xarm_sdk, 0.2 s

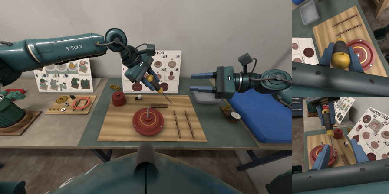R 443 -190 1091, 38 88 -28, 90 -29 32, 50. L 456 -34 1074, 1 -61 -79, -79 49 -38, 32. Base. Head 0 45. Camera 111 0 1336, 71 0 -70, 0 -100 0
right.set_servo_cartesian([442.7, -190.5, 1090.9, 131.9, -64.9, 117.4])
right.set_gripper_position(384)
left.set_servo_cartesian([455.6, -33.9, 1073.6, -154.4, -28.2, -134.4])
left.set_gripper_position(249)
base.move(0.0, 0.0, 0.0)
head.move(0.1, 44.6)

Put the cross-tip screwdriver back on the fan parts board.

right.set_servo_cartesian([443.0, -190.5, 1090.8, 131.9, -64.9, 117.4])
left.set_servo_cartesian([491.5, -41.6, 1068.5, -154.8, -39.5, -125.2])
left.set_gripper_position(143)
base.move(-0.1, 0.0, 0.0)
